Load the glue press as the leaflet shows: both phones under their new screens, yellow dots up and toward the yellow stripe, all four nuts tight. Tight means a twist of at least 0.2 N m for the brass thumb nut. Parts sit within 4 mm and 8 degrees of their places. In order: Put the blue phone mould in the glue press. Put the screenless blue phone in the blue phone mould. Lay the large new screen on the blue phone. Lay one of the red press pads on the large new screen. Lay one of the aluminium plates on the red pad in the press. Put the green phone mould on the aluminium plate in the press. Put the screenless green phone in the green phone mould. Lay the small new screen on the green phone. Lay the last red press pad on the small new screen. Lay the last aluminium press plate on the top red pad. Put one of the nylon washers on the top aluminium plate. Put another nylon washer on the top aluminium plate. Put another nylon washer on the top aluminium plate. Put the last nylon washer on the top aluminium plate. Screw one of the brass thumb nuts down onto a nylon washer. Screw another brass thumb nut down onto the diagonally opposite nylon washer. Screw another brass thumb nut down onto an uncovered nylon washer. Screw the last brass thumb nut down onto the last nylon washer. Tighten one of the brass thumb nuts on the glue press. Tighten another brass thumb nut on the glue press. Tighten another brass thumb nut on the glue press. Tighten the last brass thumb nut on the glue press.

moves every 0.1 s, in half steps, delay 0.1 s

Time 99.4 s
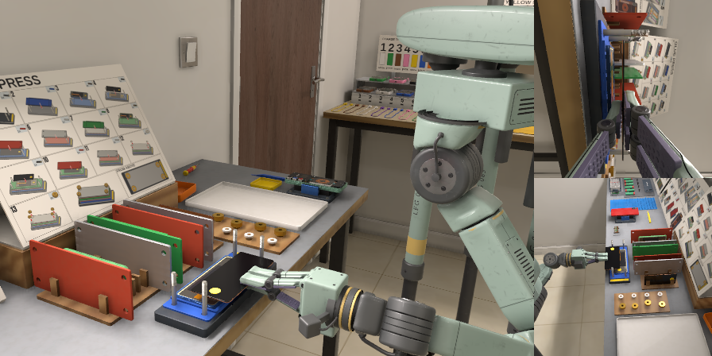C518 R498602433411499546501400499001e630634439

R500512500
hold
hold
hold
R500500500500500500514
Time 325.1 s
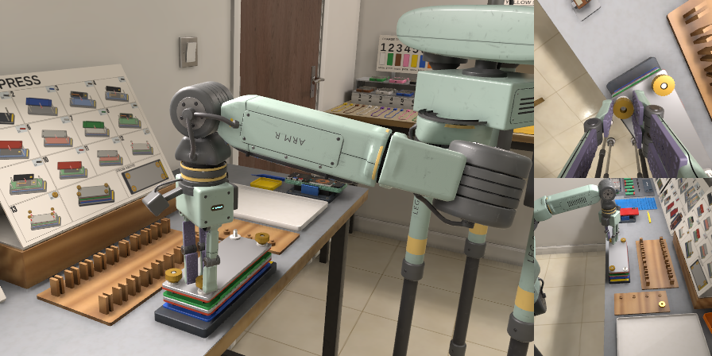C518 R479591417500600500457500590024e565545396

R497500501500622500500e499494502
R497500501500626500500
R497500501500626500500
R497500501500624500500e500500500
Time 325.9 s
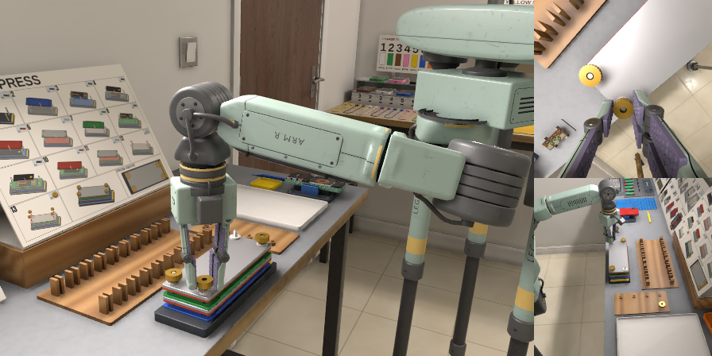C518 R479591417500600500597500523024e565546396

R499500502500624500500
R499500502500624500500
R499500502500622500500e502496501
R500500500500620500500e506486502
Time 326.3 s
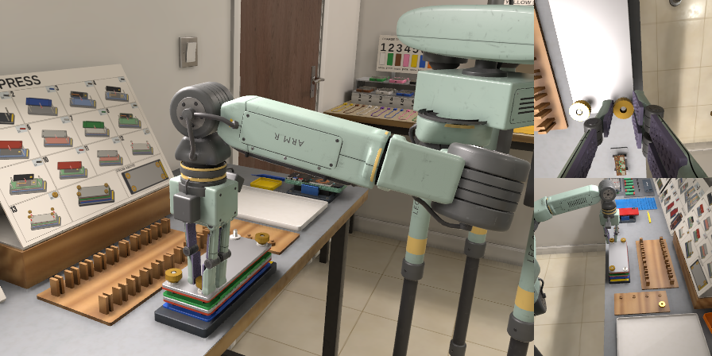C518 R479591417500600500585500447024e565547396

R500500500500622500500
R500500500500606500515
R497500501500524500507
R497500501500434500500
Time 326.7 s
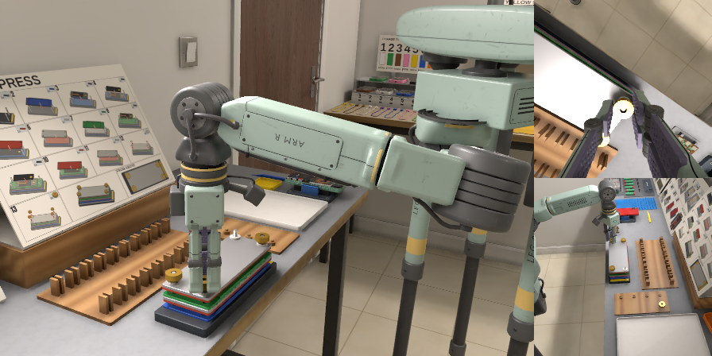C518 R479591417500600500505500400025e565547396

R500500500500386500500
R501498498500378500500
R501498498500376500500
R500500500500378500500
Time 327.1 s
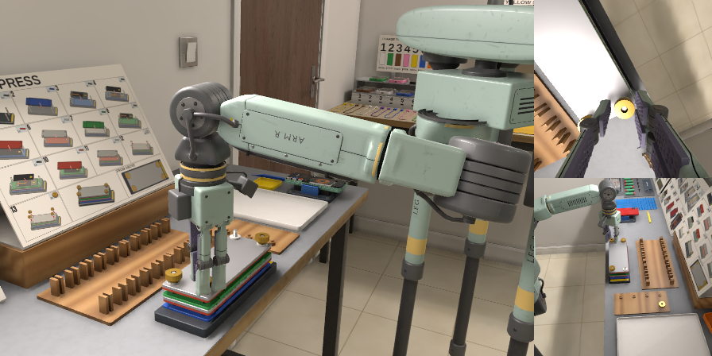C518 R479591418500600500564500423031e566544396

R500500500502376501500
R500500500500378500500e505466510
R501500498500378500500
R500500500500376500500e504482506
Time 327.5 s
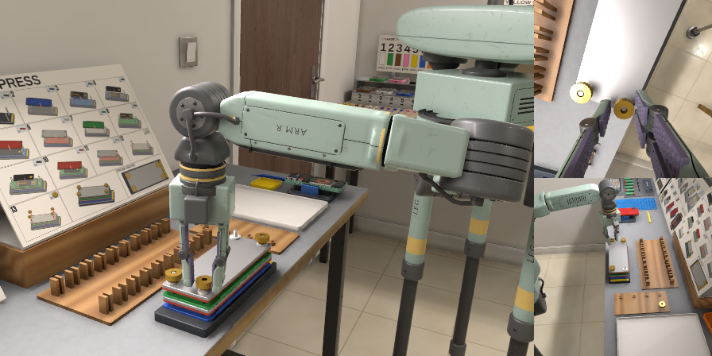C518 R479591418500600500600500501031e567538398

R501500498500374500500e502496501
R501500498500376500500e502498501
R500500500500378500500e501504498
R500500500500378500500
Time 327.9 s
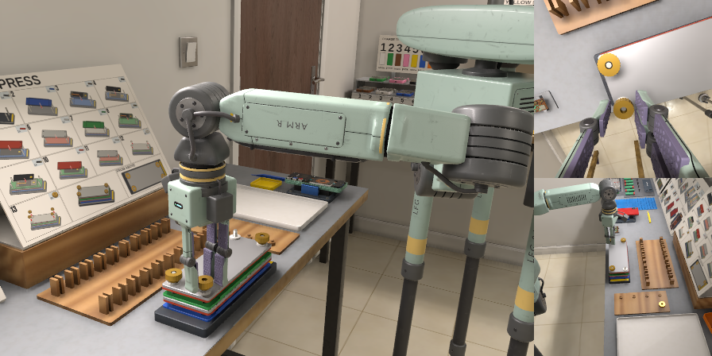C518 R479591417500600500562500579031e567535399

R500500500500378500500e501502498
R500500500500376500500e503502499
R502500501500376500500e501504498
R502500501500376500500e501504498
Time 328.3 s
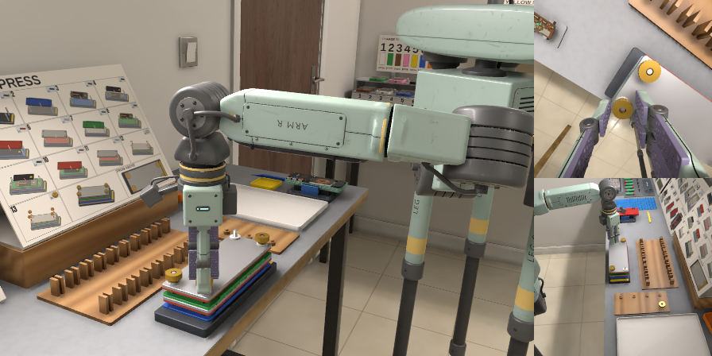C518 R479591417500600500478500598031e567535399

R500500500500376500500
R500500500500376500500e500502500
R500498500500378500500e500502500
R499500502500376500500e501506498
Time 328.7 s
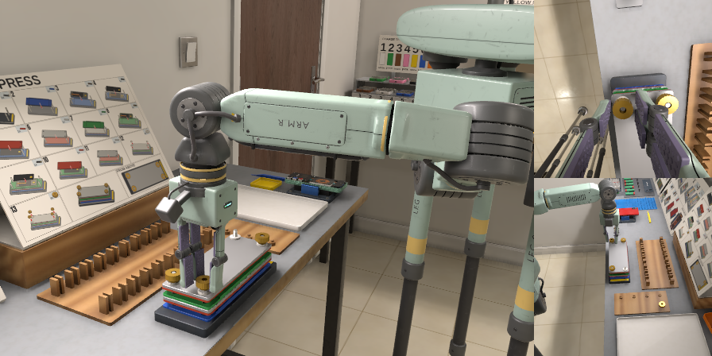C518 R479591417500600500410500544031e567535399

R500500500500376500500e498502499
R500502500500376500500
R500500500500378500500
R500498500500394500488
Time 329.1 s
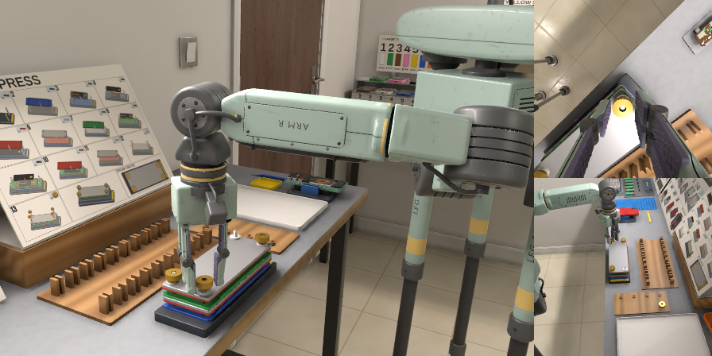C518 R479591417500600500410500457031e567535399

R500498500500478500500
R500500500500566500500
R500502500500614500500e494540485
R500502500500622500500
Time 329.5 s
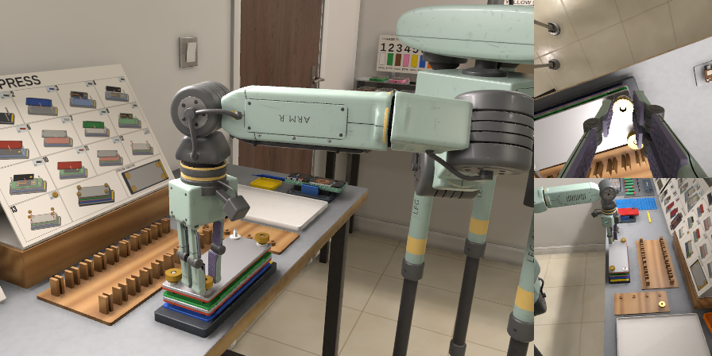C518 R479591417500600500420500439025e568532400

R500502500500624500493
R498502499500624500504
R498502499500624500500
R498502499500622500500
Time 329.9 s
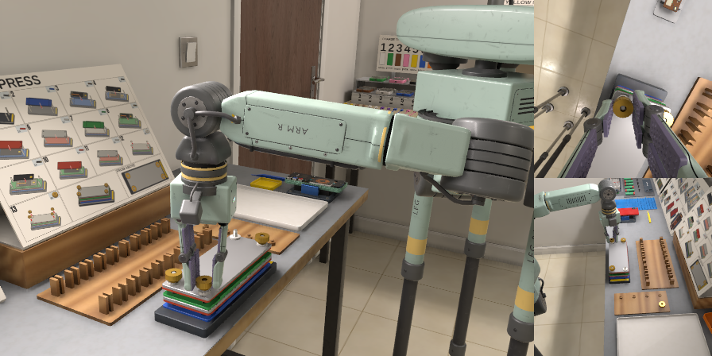C518 R479591417500600500403500524024e567539397

R498502499500624500500
R498502499500624500500
R498502499500626500500
R498502499500626500500e498504499
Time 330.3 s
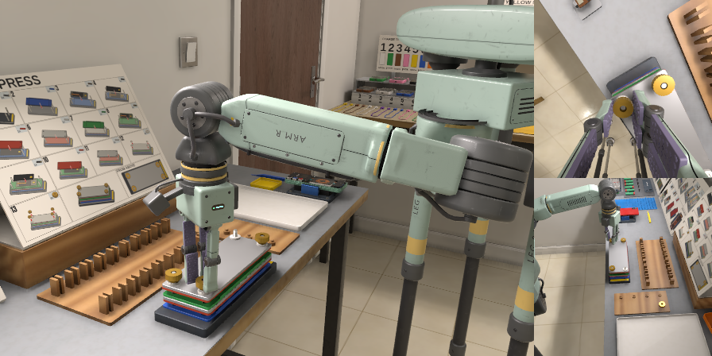C518 R479591417500600500457500590024e566545396

R497502501500622500500
R497502501500622500500
R497502501500622500500e497496501
R497502501500624500500e501488503
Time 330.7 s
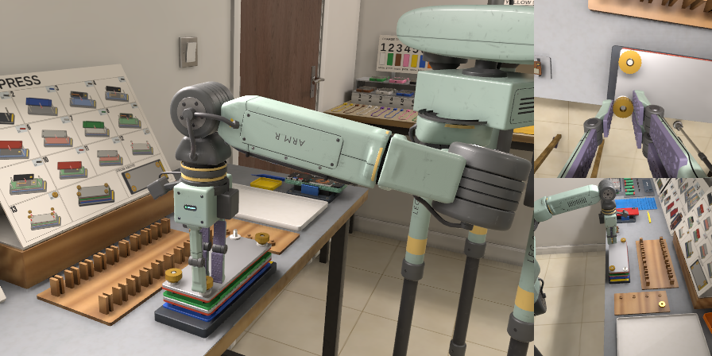C518 R479591417500600500543500590024e565547396

R497502501500624500500
R497502501500624500500e496510499
R497502501502622501500e499492502
R497502501500624500500
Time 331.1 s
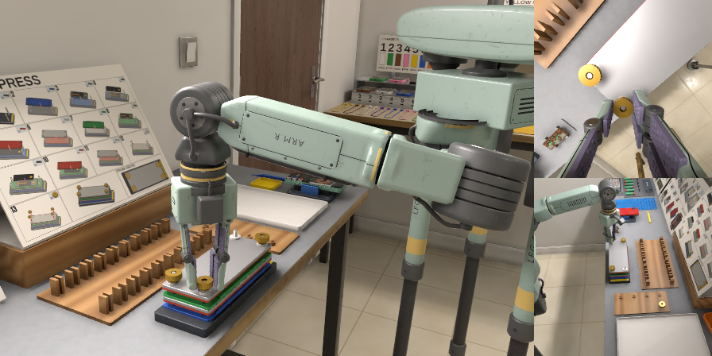C518 R479591417500600500594500533024e565547396

R497502501500622500500
R499502502500624500500e500498500
R499502502500622500500e499492502
R499502502500624500500
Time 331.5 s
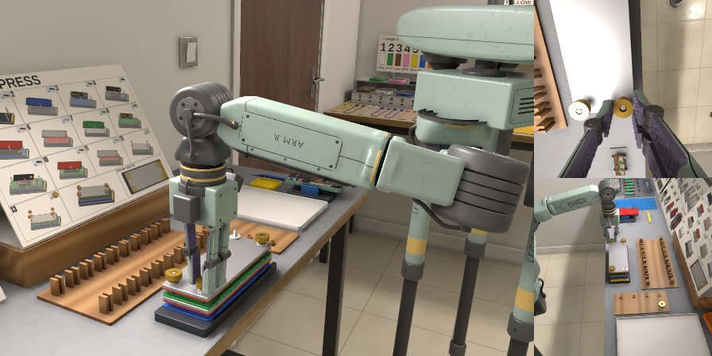C518 R479591417500600500579500438024e565546396

R499502502500624500500
R499502502500616500500
R499502502500574500500
R499502502500528500500
